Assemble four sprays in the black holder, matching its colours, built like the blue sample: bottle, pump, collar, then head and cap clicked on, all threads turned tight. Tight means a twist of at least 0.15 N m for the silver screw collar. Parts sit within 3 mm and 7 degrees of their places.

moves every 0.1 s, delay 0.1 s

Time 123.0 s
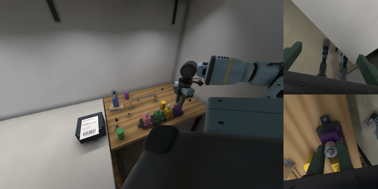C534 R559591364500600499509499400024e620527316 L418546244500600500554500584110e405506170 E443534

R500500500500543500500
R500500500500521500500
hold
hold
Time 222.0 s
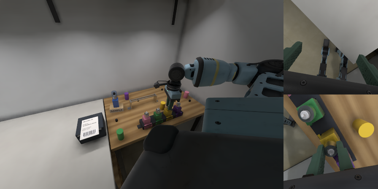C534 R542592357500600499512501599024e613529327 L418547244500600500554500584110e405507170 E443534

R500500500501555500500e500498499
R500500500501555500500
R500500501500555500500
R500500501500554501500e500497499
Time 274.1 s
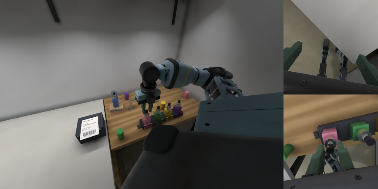C534 R509586343500600500592500539026e585543351 L418546244500600500554500584110e405507170 E443534

R502488502
R506482507
R512481513500500499526
R520487523
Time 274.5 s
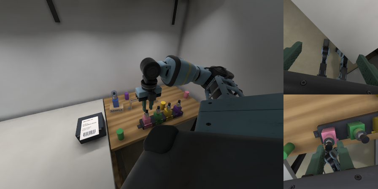C534 R511580345500600500592500539026e587541349 L418547244500600500554500584110e405507170 E443534

R527495531
R532505535e532483479
R533513537
R532519538
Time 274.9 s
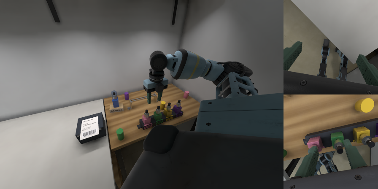C534 R523580358500600500592500539052e599534341 L418546244500600500554500584110e405507170 E443534

R531522536
R528524531
R523523525
R515519517
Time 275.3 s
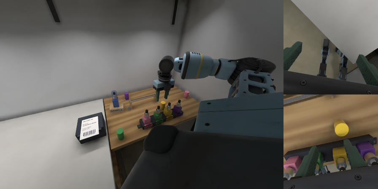C534 R536589373500600500592500539052e604530336 L418546244500600500554500584110e405507170 E443534

R508514509
R503508503
hold
hold
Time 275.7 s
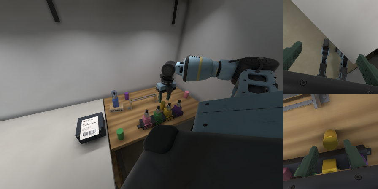C534 R539595376500600500592500539052e604529336 L418546244500600500554500584110e405507170 E443534

hold
R499503500
R499508500500499501500
R500514500
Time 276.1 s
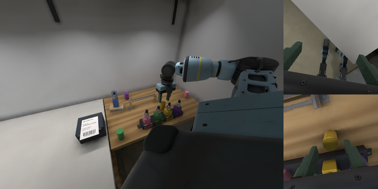C534 R539596376500600500592500539052e604529336 L418546244500600500554500584110e405507170 E443534

R500517500500500500500
R500517500
R500514500
R500508500
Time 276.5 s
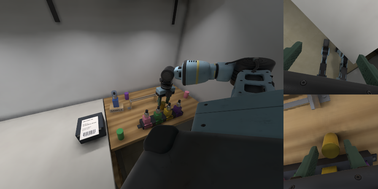C534 R539603376500600500592500539052e603530337 L418546244500600500554500584110e405507170 E443534

R500504500
R500501500
hold
R500500500500500500460
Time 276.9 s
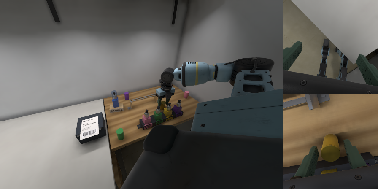C534 R539604376500600500592500539052e603530337 L418546244500600500554500584110e405507170 E443534

R500500500500500500460
R500500500500500500460
R500500500500500500468
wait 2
R500494500e502503499
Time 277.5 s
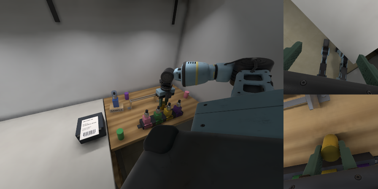C534 R539604376500600500592500539032e603530337 L418546244500600500554500584110e405507170 E443534

R500487500
R500477499
R501469498
R501461496
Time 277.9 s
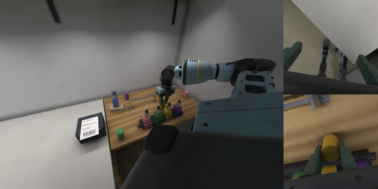C534 R539597376500600500592500539032e605530336 L418546244500600500554500584110e405507170 E443534

R501456493
R502455489
R503458484e506499494
R504469479
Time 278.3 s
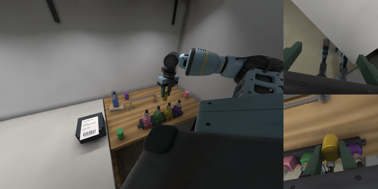C534 R539578372500600500592500539032e607528333 L418546244500600500554500584110e405507170 E443534

R504480476
R504492474
R504501474
R504506479
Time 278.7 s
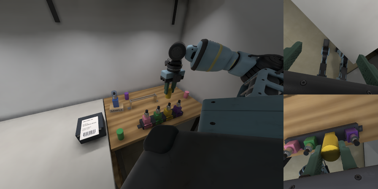C534 R541571362500600501592500539032e611526328 L418546244500600500554500584110e405507170 E443534

R502507487
R501504494
hold
R500500500
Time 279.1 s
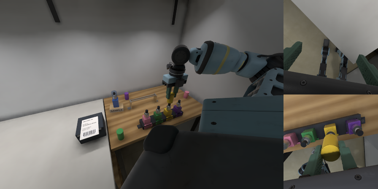C534 R542573357500600500592500539032e613525326 L418546244500600500554500584110e405507170 E443534

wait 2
R500502500
R499504499
R500507499
R500509500
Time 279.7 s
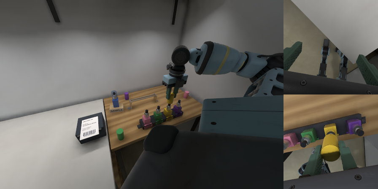C534 R542574356500600500592500539032e613525326 L418546244500600500554500584110e405507170 E443534

R500513500
R500516500
R500517500
R500517500
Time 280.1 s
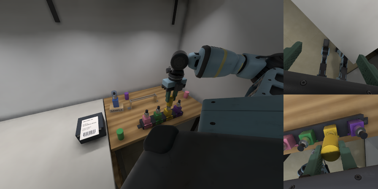C534 R542580357500600500592500539032e613525325 L418546244500600500554500584110e405507170 E443534

R500515500e500503501
R500512500e499505502
R499510500e500502501
R499508500
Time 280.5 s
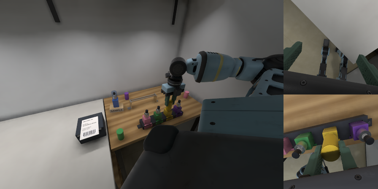C534 R542586356500600500592500539032e613526326 L418546244500600500554500584110e405507170 E443534

R500506500
R500505500
hold
hold
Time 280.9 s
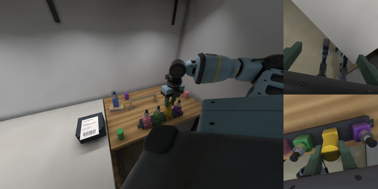C534 R542588357500600501592500539032e613525326 L418546244500600500554500584110e405507171 E443534

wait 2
R500502500
R500501500500500500512
hold
R499500500
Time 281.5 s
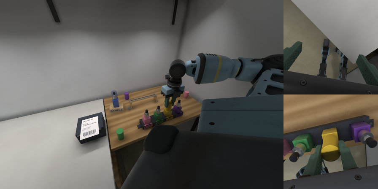C534 R542588357500600500592500539043e613525326 L418546244500600500554500584110e405507170 E443534

hold
R500498500
R501493500
R500487500
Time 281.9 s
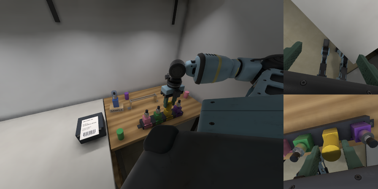C534 R542587356500600500592500539044e613525326 L418546244500600500554500584110e405507170 E443534

R499480499
R496477498500500500508
R486481493
R474487487
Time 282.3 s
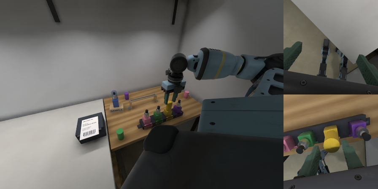C534 R540579356500600501592500539044e611525327 L418546244500600500554500584110e405507170 E443534

R462492480e474517532
R455495476e463526540
R450498475
R450500474
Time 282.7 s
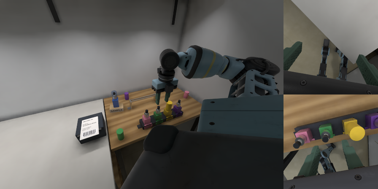C534 R523575347500600501592500539052e596535343 L418546244500600500554500584110e405507170 E443534

R450503474
R451505474
R451508474e432526520
R451511474e438513513
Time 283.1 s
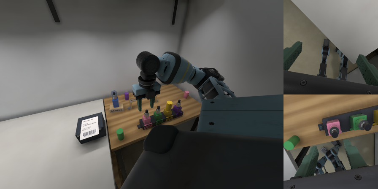C534 R502577336500600500592500539052e568550356 L418546244500600500554500584110e405507170 E443534

R452515475e446503508
R454520476e451498504
R463526481e464500501
R472530486e475507499
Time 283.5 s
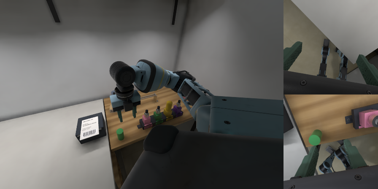C534 R482584325501600501592499539052e546550359 L418546244500600500554500584110e405507170 E443534

R484527492
R494519497
R499510499
hold
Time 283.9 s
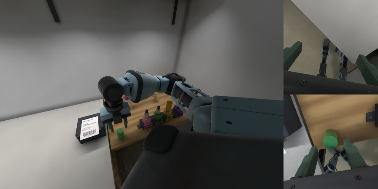C534 R476594322500600500592499539052e542554358 L418546244500600500554500584110e405507170 E443534

hold
hold
R500504500
R500508500
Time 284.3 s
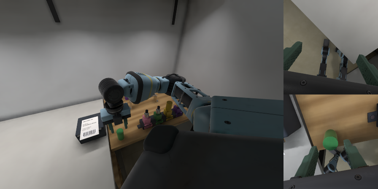C534 R476595322500600500592500539052e542554358 L418546244500600500554500584110e405507170 E443534

R500514500499501500500
R500518500
R500517500500500500500
R500513500
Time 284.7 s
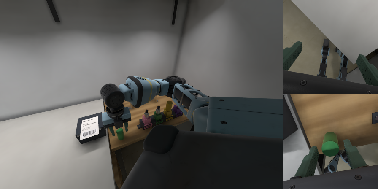C534 R476602322500600500592500539052e544557358 L418546244500600500554500584110e405507170 E443534

R500509500
R500505500
hold
hold
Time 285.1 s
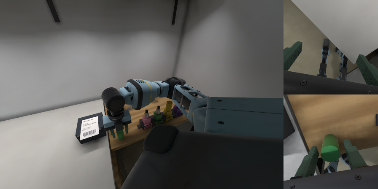C534 R476605322500600500592500539052e544558357 L418546244500600500554500584110e405507170 E443534

R500500500500500500460
R500500500500500500460
R500500500500500500460
R500500500500500500490
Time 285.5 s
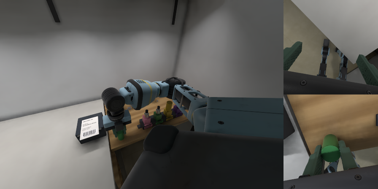C534 R476605322500600500592500539032e544558357 L418546244500600500554500584110e405507170 E443534

R500500500500500500490
R500500500500500500490
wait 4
R500493503
R502486507
R506479518
R511474529
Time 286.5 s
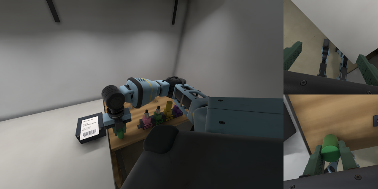C534 R476601324500600500592500539032e546556358 L418546244500600500554500584110e405507170 E443534

R516471537
R522471541
R528473539
R533473535
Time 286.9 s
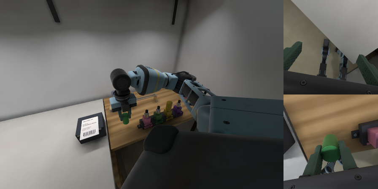C534 R484588340500600500592500539032e560549358 L418546244500600500554500584110e405507170 E443534

R539474528
R544476522
R549479513
R551481505
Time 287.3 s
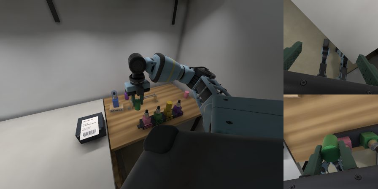C534 R502577352500600500592500539032e579543353 L418546244500600500554500584110e405507170 E443534

R550486498
R544491494
R532497493e532494480
R519502495e519499487
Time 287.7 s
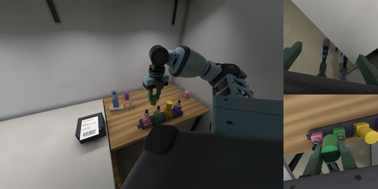C534 R522572351500600500592500539032e597538343 L418546244500600500554500584110e404507170 E443534

R508503498
hold
hold
hold
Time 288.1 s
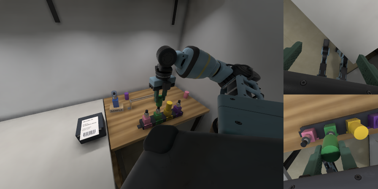C534 R525573350500600500592500539032e599538341 L418547244500600500554500584110e405507170 E443534

R500501500
R500503499
R500507499
R500511500
R500514501
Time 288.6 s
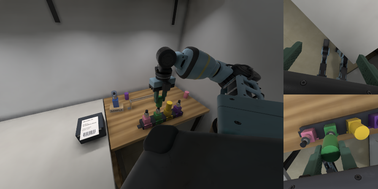C534 R525575349500600500592500539032e600538341 L418547244500600500554500584110e405507170 E443534

R500517500
R499518500
R499517500
R500515500
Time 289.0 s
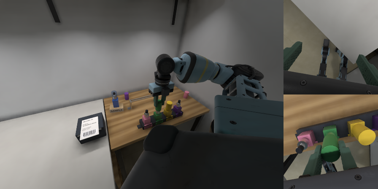C534 R525582350500600500592500539032e601538340 L418547244500600500554500584110e404507170 E443534

R501512500
R500510500
R500509500
R500507500
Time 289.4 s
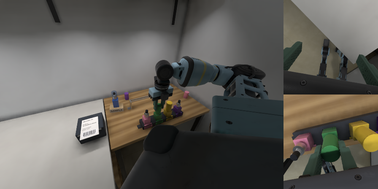C534 R525588350500600500592500539032e602537340 L418547244500600500554500584110e404507170 E443534

R500504500
hold
hold
R500505500
R500506500
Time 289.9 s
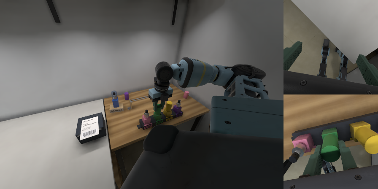C534 R525588350500600500592500539032e602537340 L418547245500600500554500584110e404507170 E443534

R500507500
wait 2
R500503500
R500501500500500500512
R500500500
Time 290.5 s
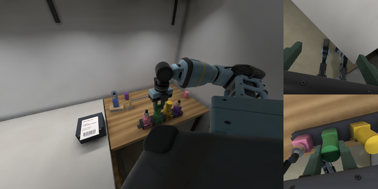C534 R525588350500600500592500539032e602537340 L418547244500600500554500584110e404507170 E443534

hold
hold
R499499500
R499496502
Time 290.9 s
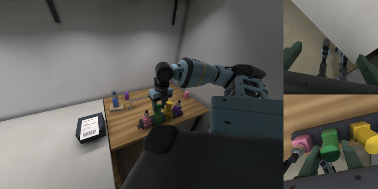C534 R525588350500600500592500539044e602537340 L418547244500600500554500584110e404507170 E443534

R497493506
R492493516
R487496527500500500508
R481500538
